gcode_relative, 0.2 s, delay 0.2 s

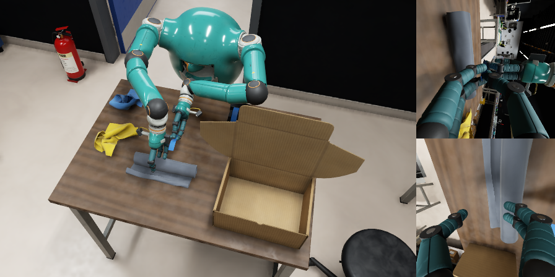R 710 1 113, 30 0 -95, -95 5 -30, 64, tips 0 -41 145, 12 40 146, -12 40 147. L 579 26 116, 97 0 -24, 24 -6 97, 0, tips 0 2 145, 12 -6 147, -12 -2 146. Base. Camera 1329 351 1184, -58 -14 -80, -25 97 1

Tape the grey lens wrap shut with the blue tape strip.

T1 G91 G1 X1.0 Y-0.3 Z0.7 A-0.2 B0.1 C0.0 S64.3
T2 G91 G1 X2.6 Y-1.8 Z-3.3
